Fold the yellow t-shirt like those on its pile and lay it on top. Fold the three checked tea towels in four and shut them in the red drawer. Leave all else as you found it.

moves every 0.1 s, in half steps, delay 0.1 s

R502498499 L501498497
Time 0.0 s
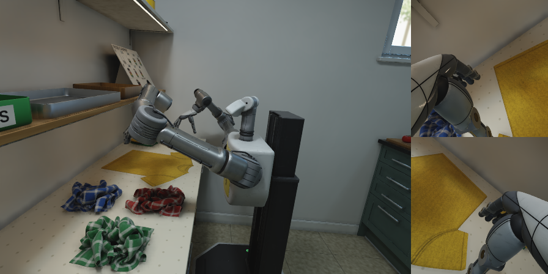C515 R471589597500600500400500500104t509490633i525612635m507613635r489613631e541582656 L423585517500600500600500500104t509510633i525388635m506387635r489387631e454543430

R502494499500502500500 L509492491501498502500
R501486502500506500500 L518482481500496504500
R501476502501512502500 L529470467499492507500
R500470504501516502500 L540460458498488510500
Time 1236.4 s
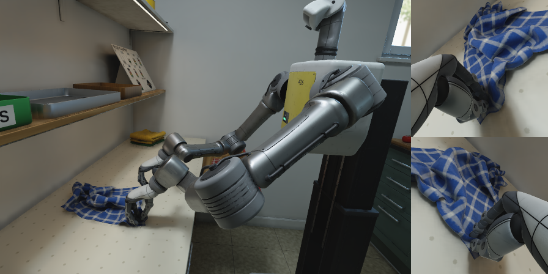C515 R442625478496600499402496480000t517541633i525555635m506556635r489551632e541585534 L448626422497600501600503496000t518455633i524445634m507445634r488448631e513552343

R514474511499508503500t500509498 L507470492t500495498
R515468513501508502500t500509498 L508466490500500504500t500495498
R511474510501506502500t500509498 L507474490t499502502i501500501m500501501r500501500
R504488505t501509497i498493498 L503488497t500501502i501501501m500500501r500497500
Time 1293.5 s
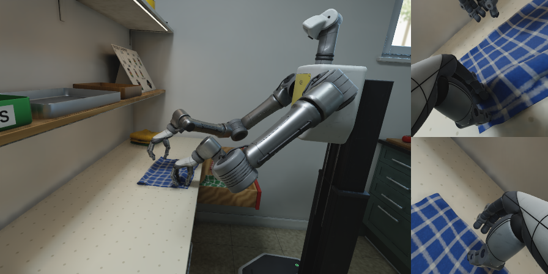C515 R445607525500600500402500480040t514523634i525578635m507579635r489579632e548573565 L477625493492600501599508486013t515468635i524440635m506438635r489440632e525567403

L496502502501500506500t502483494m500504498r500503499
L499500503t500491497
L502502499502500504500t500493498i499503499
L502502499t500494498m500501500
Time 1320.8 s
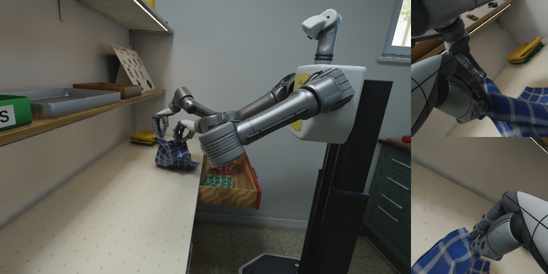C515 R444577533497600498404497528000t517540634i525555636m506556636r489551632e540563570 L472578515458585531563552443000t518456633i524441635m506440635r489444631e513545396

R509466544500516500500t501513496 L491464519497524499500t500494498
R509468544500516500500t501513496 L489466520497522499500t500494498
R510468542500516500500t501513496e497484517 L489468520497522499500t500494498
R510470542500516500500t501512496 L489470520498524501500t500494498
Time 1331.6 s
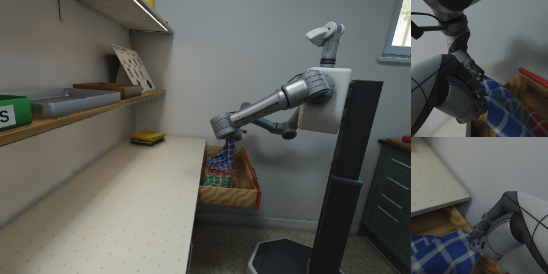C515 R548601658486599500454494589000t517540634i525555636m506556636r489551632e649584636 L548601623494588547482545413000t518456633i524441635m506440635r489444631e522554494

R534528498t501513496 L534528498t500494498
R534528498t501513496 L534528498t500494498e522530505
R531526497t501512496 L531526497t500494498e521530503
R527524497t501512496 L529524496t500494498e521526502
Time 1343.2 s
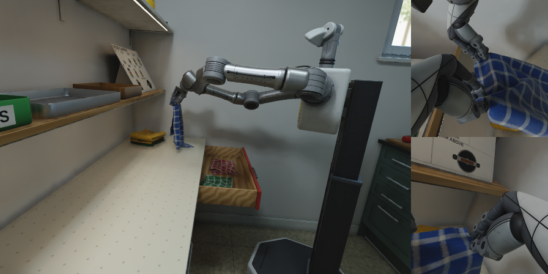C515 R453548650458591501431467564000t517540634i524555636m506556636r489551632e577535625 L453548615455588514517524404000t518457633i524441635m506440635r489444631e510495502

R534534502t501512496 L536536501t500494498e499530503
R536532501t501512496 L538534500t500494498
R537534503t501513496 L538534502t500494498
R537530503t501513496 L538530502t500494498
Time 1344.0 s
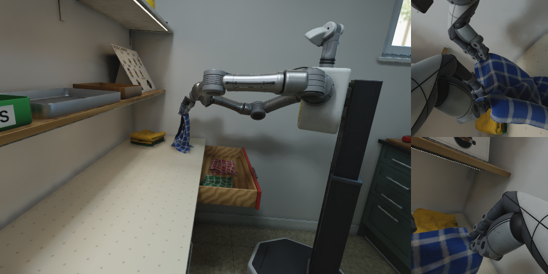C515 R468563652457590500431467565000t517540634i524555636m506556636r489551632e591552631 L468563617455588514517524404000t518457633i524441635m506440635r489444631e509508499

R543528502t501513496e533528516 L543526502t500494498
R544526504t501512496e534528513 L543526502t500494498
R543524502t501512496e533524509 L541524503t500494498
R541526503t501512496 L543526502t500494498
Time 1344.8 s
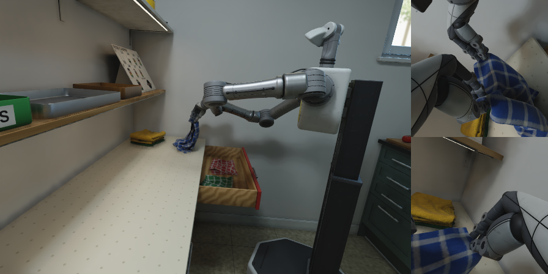C515 R486575654458591500431468565000t517540634i524555636m506556636r489551632e608565637 L486575619456589513518523404000t518457633i524441635m506440635r489444631e511519500

R543522502t501513496 L544524504t500494498e508518512
R543524502t501513496 L544522504501500497500t500494498e508520512
R544524504501500497500t501513496 L543522502t500494498e508522512
R543522502500500496500t501512496 L543522502501500497500t500494498
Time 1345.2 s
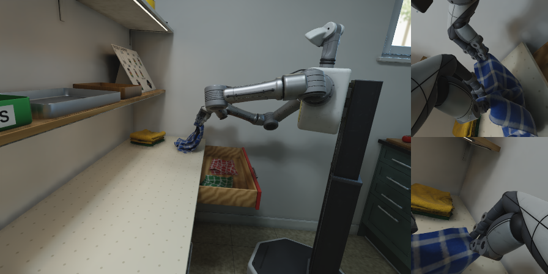C515 R495581655460591500430469565000t517540634i524555636m506556636r489551632e617570638 L495580620458590513518523404000t518457633i524441635m506440635r489444631e512524502

R543520502t501512496 L545522502t500494498
R543520502t501513496 L545522502499500498500t500494498
R543520502501500497500t501513496 L545520502498500496500t500494498
R545520502500500496500t501513496e534506511 L545520502500500496500t500494498
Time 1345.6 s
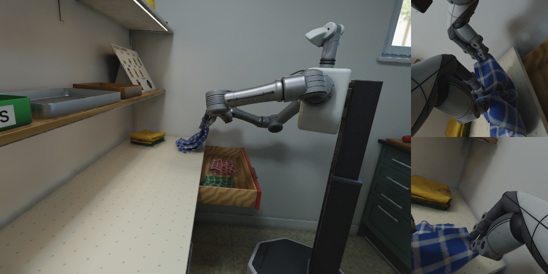C515 R504586656461592500430470565000t517540634i524555636m506556636r489551632e625574640 L504586621459590513518522404000t518457633i524441635m506440635r489444631e514529504

R545520502499500494500t501512496 L543520502500500496500t500494498
R545518502t501512496 L543518502500500496500t500494498
R543518502500500496500t501513496 L546518503500502496500t500494498
R545518502499500494500t501513496 L547518501500500496500t500494498
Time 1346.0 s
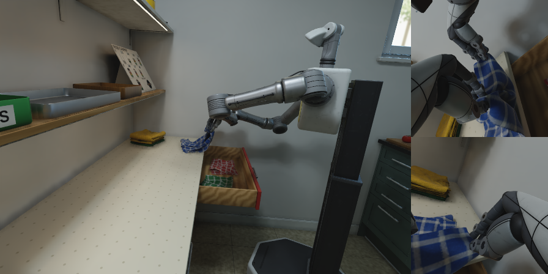C515 R514590657464593500429473565000t517540634i524555636m506556636r489551632e634577641 L514590622462592513519522404000t518457633i524441635m506440635r489444631e516534506

R542516501t501513496 L544516500500500496500t500494498e510514513
R540514501500500496500t501512496 L540514501t500494498
R533510500t501512496 L531510501501500497500t500494498
R524506500501500497500t501513496 L524508500t500494498
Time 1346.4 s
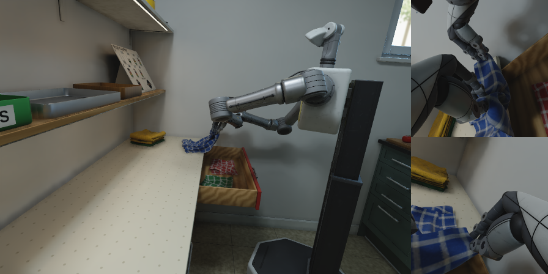C515 R523594658467595500428475565000t517540634i524555636m506556636r489551632e642578642 L523594623464592514519521404000t518457633i524441635m506440635r489444631e518537508

R514504498t501513496 L517504499499500498500t500494498
R507500497499500498500t501513496 Lt500494498
Rt501512496 Lt500494498
R501498497t501513496 Lt500494498
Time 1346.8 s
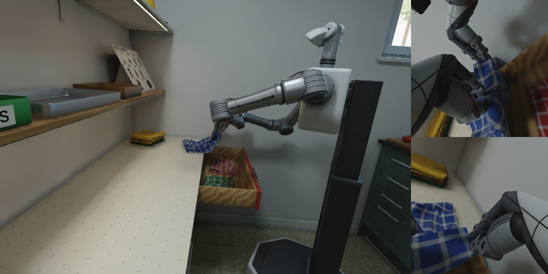C515 R526595658468595500428476565000t517540634i524555636m506556636r489551632e645579642 L526595623466593513520521404000t518457633i524441635m506440635r489444631e519539509

Rt501513496 Lt500494498
Rt501513496 Lt500494498
Rt501512496 Lt500494498
R499496498t501512496 L498496496t500494498
Rt501513496 Lt500494498
Rt501513496 Lt500494498
Rt501513496 Lt500494498
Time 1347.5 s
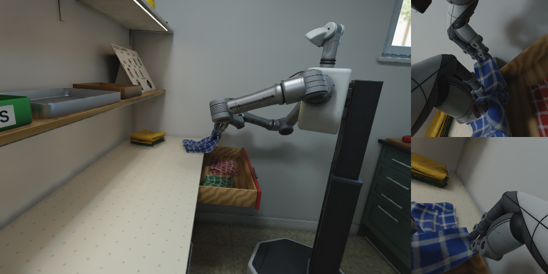C515 R525595658469595500428476565000t517540634i524555636m506556636r489551632e645579643 L525595623466593513520521404000t518457633i524441635m506440635r489444631e519539509

Rt501512496 Lt500494498
Rt501512496 L501496497t500494498
R500486496t501513496 L501486497t500494498
R500472496501500502500t501513496 L500472496501500502500t500494498
R502456495502500504500t501513496 L501458493502500504500t500494498
R503444492502500505500t501512496 L503446492500500504500t500494498e487466501
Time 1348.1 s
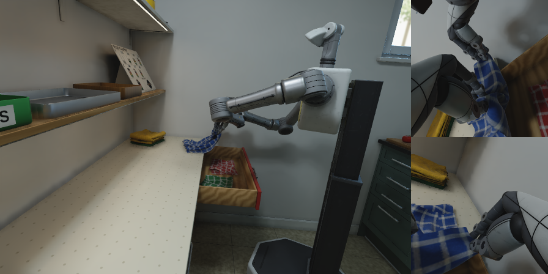C515 R525593658468595500428476565000t517540634i524555636m506556636r489551632e645578643 L525592623465593513520521404000t518457633i524441635m506440635r489444631e519537509

R502438490501498506500t501512496 L504440489501500506500t500494498e486458502
R503436488501498506500t501513496 L503436488501500506500t500494498
R501438484501500506500t501513496e486482513 L501438484501500506500t500494498
R502442481501500506500t501513496 L502444481499500507500t500494498
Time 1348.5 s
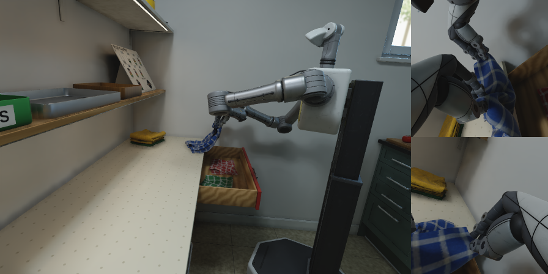C515 R526580656464593500429472564000t517540634i524555636m506556636r489551632e644576645 L525580622461591514519523404000t518457633i524441635m506440635r489444631e516530508

R502448479501500506500t501512496 L502448479499500507500t500494498
R502454479500500504500t501512496 L503456479501500506500t500494498
R503460477500500504500t501513496 L503462477501500506500t500494498
R504468474501502506500t501513496 L502468475501502506500t500494498
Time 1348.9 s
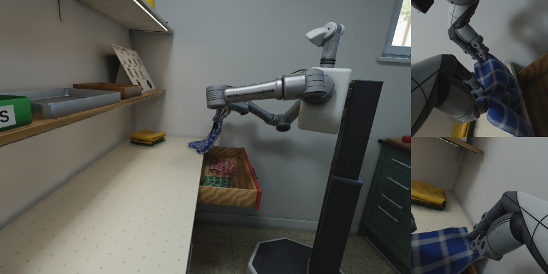C515 R526569653460592501430469564000t517540634i524555636m506556636r489551632e641573647 L526569618457589514517524404000t518457633i524441635m506440635r489444631e513523506

R504472470501506506500t501512496 L502472471502502505500t500494498e488482475
R505474463500508504500t501512496 L503474463503504503500t500494498
R507476457499508503500t501512496 L502476457503504503500t500494498
R509476452499508503500t501513496 L503476453502504505500t500494498
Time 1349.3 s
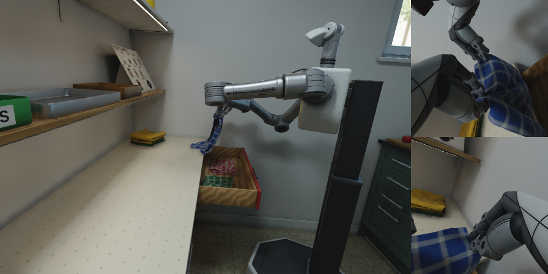C515 R526563647456590502434466567000t517540634i524555636m506556636r489551632e638575645 L526563612454587517515526405000t518457633i524441635m506440635r489444631e511520501

R510478445500508504500t501513496 L502480446502504505500t500494498
R512480440500508504500t501512496e474510477 L504482441503504503500t500494498
R515482436500508504500t501512496 L504484437503502503500t500494498
R515486432499508503500t501512496 L503486435502502505500t500494498e492494440
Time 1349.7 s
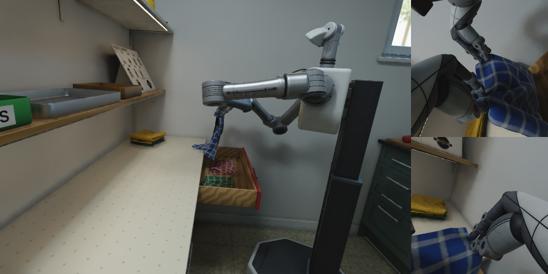C515 R528559636453588504439464571000t517540634i524555636m506556636r489551632e633578640 L526559601452585521511529405000t518456633i524441635m506440635r489444631e508518490

R514490434501508502500t501513496 L504492437502504504500t500494498e494492439
R513494441501506502500t501513496 L504494441502504504500t500494498e498496442
R510498454501504502500t501512496 L503496454502502504500t500494498e499498454
R508498465498504501500t501512496 L503498468t500494498
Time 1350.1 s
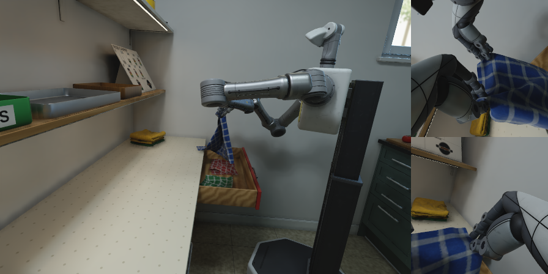C515 R531556623451587507445463574000t517540634i525555636m506556636r489551632e628581633 L527556588449583524507532405000t518456633i524441635m506440635r489444631e507518477

R505498482t501513496 L501500484500500500500t500494498
R504498494500500500500t501513496 L502498495t500494498
Rt501512496 Lt500494498
Rt501512496 Lt500494498
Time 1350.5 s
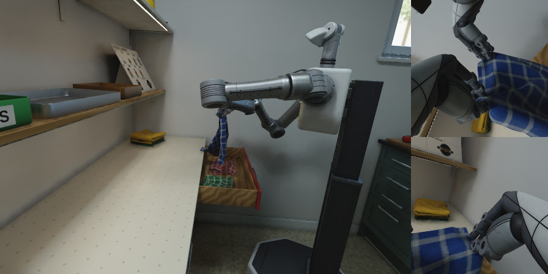C515 R532556618450587508446462576000t517540634i525555636m506556636r489551632e625582630 L527556584449582525506532406000t518456633i524441635m506440635r489444631e508518472

R502498499t501513496 Lt500494498
Rt501513496 Lt500494498
Rt501512496 Lt500494498
Rt501512496 L503500501t500494498
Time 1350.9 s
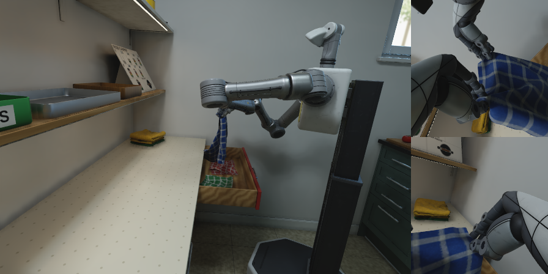C515 R532556618450587508446462575000t517540634i525555636m506556636r489551632e626582630 L527556584449582525507532406000t518456633i524441635m506440635r489444631e507518472

Rt501513496 Lt500494498
Rt501513496 Lt500494498
Rt501512496 Lt500494498
Rt501512496 Lt500494498
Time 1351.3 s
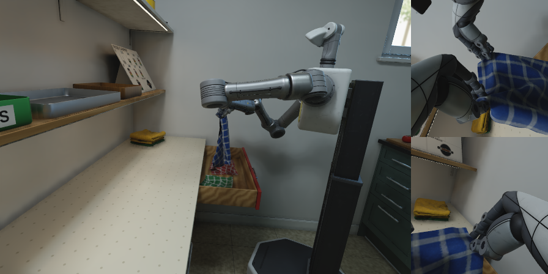C515 R532556618450587508446462575000t517540634i525555636m506556636r489551632e625582630 L527556584449582525507532406000t518456633i524441635m506440635r489444631e507518473

Rt501512496 Lt500494498
Rt501513496 Lt500494498 B498504501
Rt501513496 Lt500494498 B495512502
Rt501512496 Lt500494498 B492521504
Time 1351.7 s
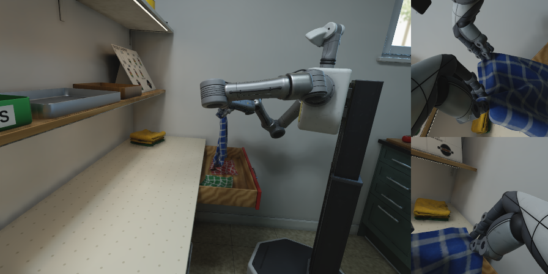C515 R532557618450587507446463575000t517540634i524555636m506556636r489551632e625582629 L527557584449582524507532405000t518456633i524441635m506440635r489444631e508518472

Rt501512496 Lt500494498 B488530507
Rt501512496 Lt500494498 B484538509
Rt501513496 Lt500494498 B481545510
Rt501513496 Lt500494498 B479551512
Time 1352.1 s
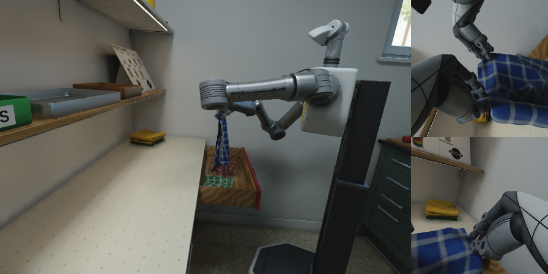C515 R529556602450587506445463574000t517540634i524555636m506556636r489551632e622582615 L524557568448582523508532406000t518456633i524441635m506440635r489444631e507518456

Rt501512496 Lt500494498 B477557513
Rt501512496 Lt500494498 B475560513
Rt501512496 Lt500494498 B474563514
Rt501513496 Lt500494498 B474563515
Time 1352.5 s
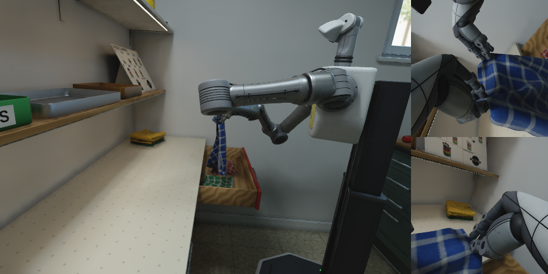C515 R524556572450587505442463572000t517540634i524555636m506556636r489551632e616582588 L520557537448582521512532406000t518456633i524441635m506440635r489444631e508518425

Rt501513496 Lt500494498 B474563514
Rt501512496 Lt500494498 B474562514
Rt501512496 Lt500494498 B475559513
Rt501513496 Lt500494498 B478553512
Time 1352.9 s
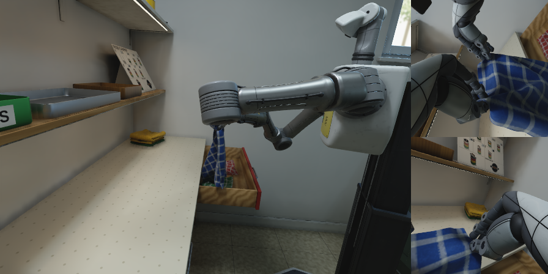C515 R519556537450587503439462570000t517540634i524555636m506556636r489551632e611582557 L517556502447582519516532407000t518457633i524441635m506440635r489444631e509518389

Rt501513496 Lt500494498 B480548511
Rt501512496 Lt500494498 B483541510
Rt501512496 Lt500494498 B486534508
Rt501513496 Lt500494498 B490525506
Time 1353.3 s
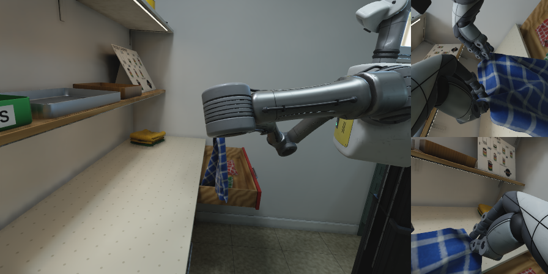C515 R517556509450587501437462568000t517540634i524555636m506556636r489551632e608582533 L516556474446582518519532407000t518457633i524441635m506440635r489444631e512518362

Rt501513496 Lt500494498 B494516504
Rt501513496 Lt500494498 B497507501
Rt501512496 Lt500494498
Rt501512496 Lt500494498
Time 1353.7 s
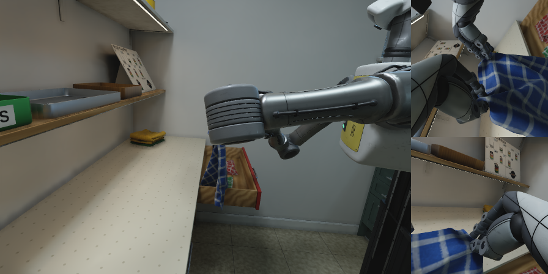C515 R516556499450587501436462567000t517540634i524555636m506556636r489551632e607582525 L516556464446582517520532408000t518457633i524441635m506440635r489444631e513518352

Rt501513496 Lt500494498
Rt501513496 Lt500494498
Rt501513496 Lt500494498
Rt501512496 Lt500494498
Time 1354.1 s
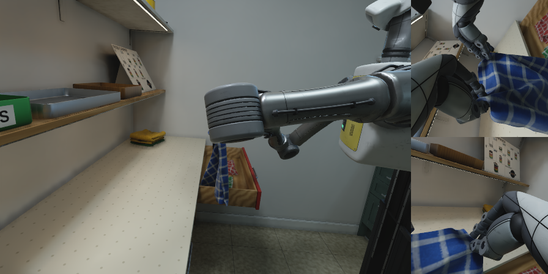C515 R516556500450587500436462567000t517540634i524555636m506556636r489551632e607582525 L516556465446582517520532407000t518457633i524441635m506440635r489444631e513518352

Rt501512496 Lt500494498
Rt501513496 Lt500494498
Rt501513496 Lt500494498
Rt501512496 Lt500494498
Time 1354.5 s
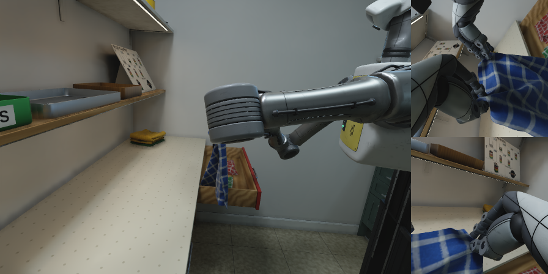C515 R516556500450587500436462567000t517540634i524555636m506556636r489551632e607582525 L516556465446582517520532407000t518457633i524441635m506440635r489444631e513518352

Rt501512496 Lt500494498
Rt501513496 Lt500494498
Rt501513496 Lt500494498
Rt501512496 Lt500494498
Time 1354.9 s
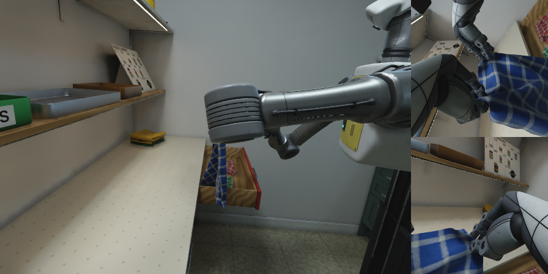C515 R516556500450587500436462567000t517540634i524555636m506556636r489551632e607582525 L516556465446582517520532407000t518457633i524441635m506440635r489444631e513518352

Rt501512496 Lt500494498
Rt501513496 Lt500494498
Rt501513496 Lt500494498
Rt501512496 Lt500494498
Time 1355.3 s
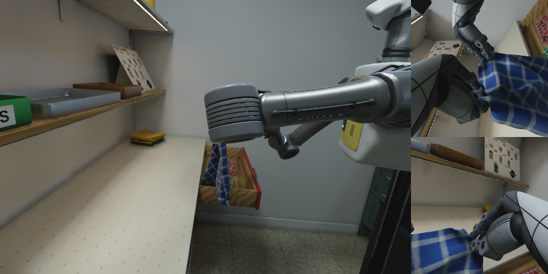C515 R516556500450587500436462567000t517540634i524555636m506556636r489551632e607582525 L516556465446582517520532407000t518457633i524441635m506440635r489444631e513518352

Rt501512496 Lt500494498
Rt501513496 Lt500494498
Rt501513496 Lt500494498
Rt501512496 Lt500494498
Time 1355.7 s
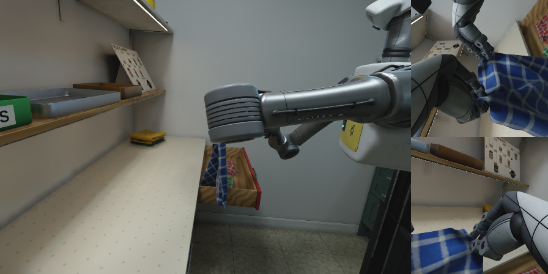C515 R516556500450587500436462567000t517540634i524555636m506556636r489551632e607582525 L516556465446582517520532407000t518457633i524441635m506440635r489444631e513518352

Rt501512496 Lt500494498
Rt501513496 Lt500494498
Rt501513496 Lt500494498
Rt501512496 Lt500494498
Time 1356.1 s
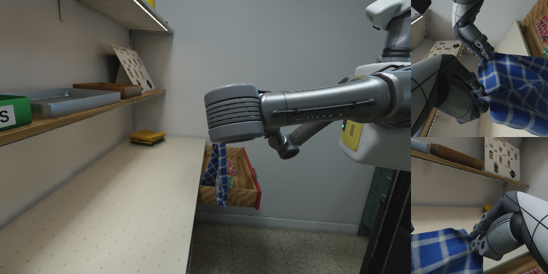C515 R516556500450587500436462567000t517540634i524555636m506556636r489551632e607582525 L516556465446582517520532407000t518457633i524441635m506440635r489444631e513518352

Rt501512496 Lt500494498
Rt501513496 Lt500494498
Rt501513496 Lt500494498
Rt501512496 Lt500494498
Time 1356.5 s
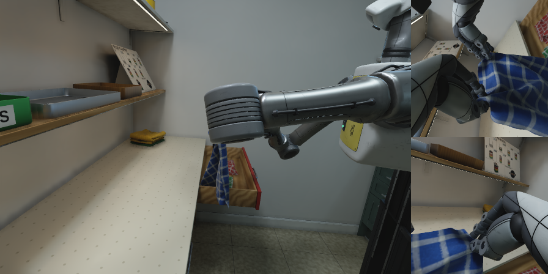C515 R516556500450587500436462567000t517540634i524555636m506556636r489551632e607582525 L516556465446582517520532407000t518457633i524441635m506440635r489444631e513518352

Rt501512496 Lt500494498
Rt501513496 Lt500494498
Rt501513496 Lt500494498
Rt501512496 Lt500494498
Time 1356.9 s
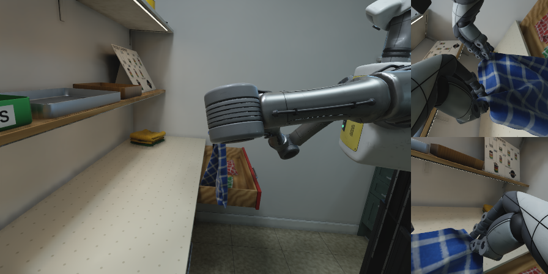C515 R516556500450587500436462567000t517540634i524555636m506556636r489551632e607582525 L516556465446582517520532407000t518457633i524441635m506440635r489444631e513518352

Rt501512496 Lt500494498
Rt501513496 Lt500494498 B500500501
Rt501513496 Lt500494498 B506498509
Rt501512496 Lt500494498 B517495526
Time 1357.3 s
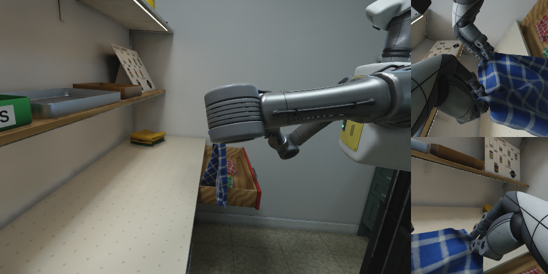C515 R516556499450586500436462567000t517540634i524555636m506556636r489551632e607582525 L516556465446582517520532408000t518457633i524441635m506440635r489444631e513518352

Rt501512496 Lt500494498 B527493543
Rt501513496 Lt500494498 B534492553
Rt501513496 Lt500494498 B536491555
Rt501513496 Lt500494498 B532492550
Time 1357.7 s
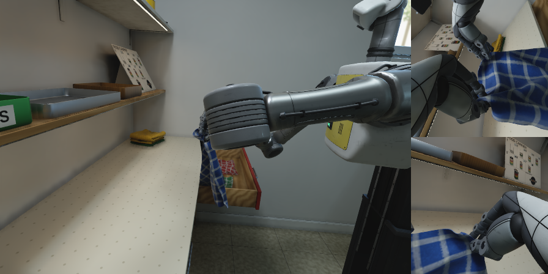C515 R495557488450587494427463558000t517540634i524555636m506556636r489551632e586582525 L499557454444582509533532411000t518457633i524441635m506440635r489444631e512518343

Rt501512496 Lt500494498 B522494536
Rt501512496 Lt500494498 B510497518
Rt501513496 Lt500494498
Rt501513496 Lt500494498
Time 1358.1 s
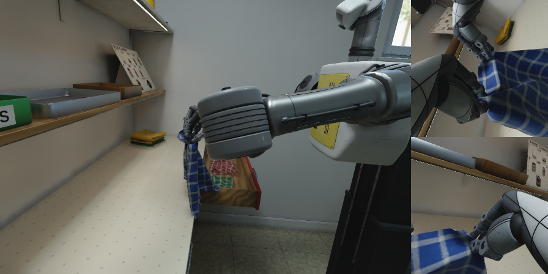C515 R483557479451587489422463551000t517540634i524555636m506556636r489551632e566582523 L490557445444583505540532414000t518457633i524441635m506440635r489444631e513518334

Rt501513496 Lt500494498
Rt501512496 Lt500494498
Rt501512496 Lt500494498
Rt501513496 Lt500494498
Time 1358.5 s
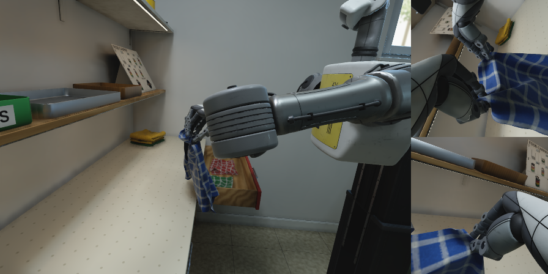C515 R483556479451587489423463551000t517540634i524555636m506556636r489551632e566582523 L491557445444582504540532414000t518457633i524441635m506440635r489444631e513518334

Rt501513496 Lt500494498
Rt501513496 Lt500494498
Rt501512496 Lt500494498
Rt501512496 Lt500494498
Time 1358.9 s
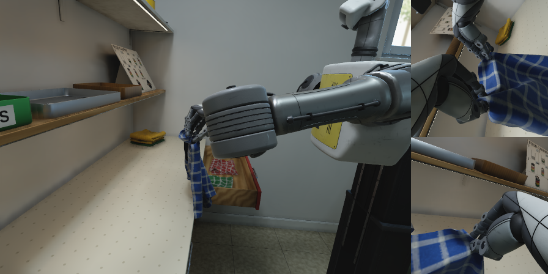C515 R483556479451586489423462551000t517540634i524555636m506556636r489551632e566582523 L491556445443582505540532414000t518457633i524441635m506440635r489444631e513518334

Rt501513496 Lt500494498
Rt501513496 Lt500494498
Rt501513496 Lt500494498
Rt501512496 Lt500494498
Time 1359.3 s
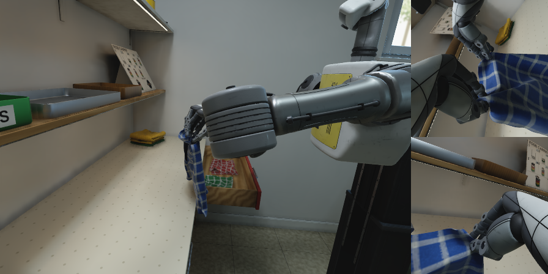C515 R483556479451587489423462551000t517540634i524555636m506556636r489551632e566582523 L491557445444582505540532414000t518457633i524441635m506440635r489444631e513518334

Rt501512496 Lt500494498
Rt501513496 Lt500494498
Rt501513496 Lt500494498
Rt501513496 Lt500494498
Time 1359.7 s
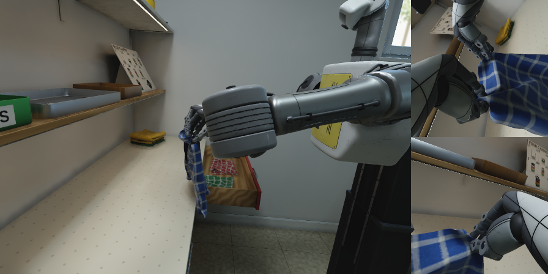C515 R483556479451587489423462551000t517540634i524555636m506556636r489551632e566582523 L491556445444582505540532414000t518457633i524441635m506440635r489444631e513518334

Rt501512496 Lt500494498
Rt501512496 Lt500494498
Rt501513496 Lt500494498
Rt501513496 Lt500494498
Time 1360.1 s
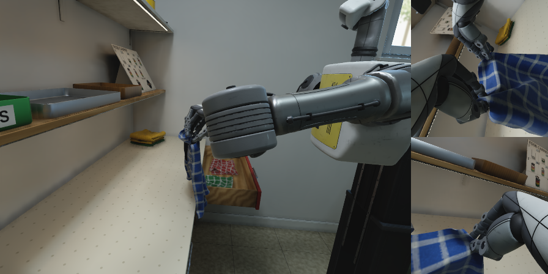C515 R483556479451587489423462551000t517540634i524555636m506556636r489551632e566582523 L491556445444582505540532414000t518457633i524441635m506440635r489444631e513518334

Rt501513496 Lt500494498
Rt501512496 Lt500494498
Rt501512496 Lt500494498
Rt501513496 Lt500494498
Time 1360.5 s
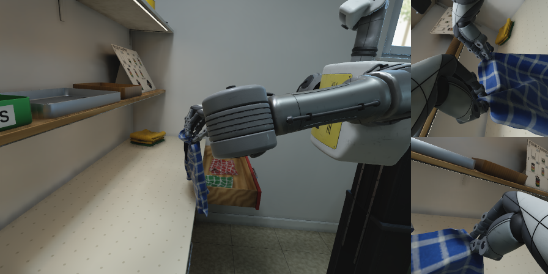C515 R483556479451587489423462551000t517540634i524555636m506556636r489551632e566582523 L491556445444582505540532414000t518457633i524441635m506440635r489444631e513518334

Rt501513496 Lt500494498
Rt501513496 Lt500494498
Rt501512496 Lt500494498
Rt501512496 Lt500494498
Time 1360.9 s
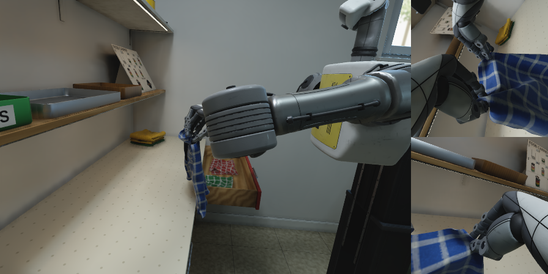C515 R483556479451587489423462551000t517540634i524555636m506556636r489551632e566582523 L491556445444582505540532414000t518457633i524441635m506440635r489444631e513518334

Rt501513496 Lt500494498
Rt501513496 Lt500494498
Rt501513496 Lt500494498
Rt501512496 Lt500494498
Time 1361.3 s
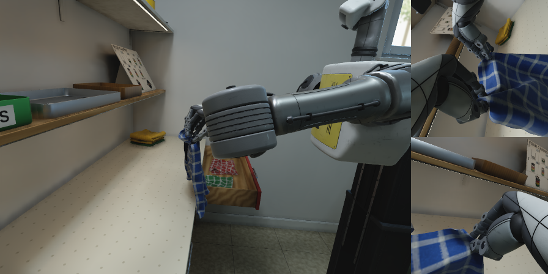C515 R483556479451587489423462551000t517540634i524555636m506556636r489551632e566582523 L491556445444582505540532414000t518457633i524441635m506440635r489444631e513518334

Rt501512496 Lt500494498
Rt501513496 Lt500494498
Rt501513496 Lt500494498
Rt501513496 Lt500494498
